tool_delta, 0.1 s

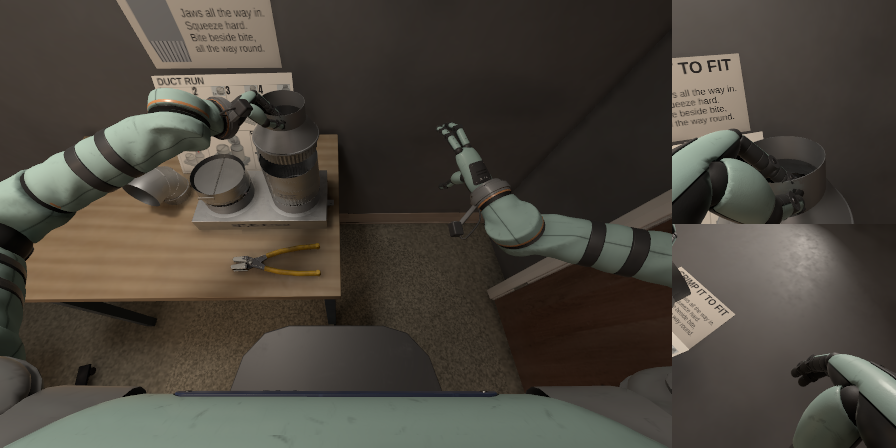R 221 383 389, -28 57 77, -19 -82 54, 81, tips 13 -21 98, 17 100 98, 3 100 99. L -115 334 442, 65 72 24, 18 16 -97, 0, tips 13 -33 104, 18 -42 105, 4 -42 105. Base. Head 0 54. Camera 680, 0 86 51, 100 0 0

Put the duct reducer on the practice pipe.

R501500500t500500500i500500500m500500500 L485505512500500500500t503467479i497527483m501512492 B500500500
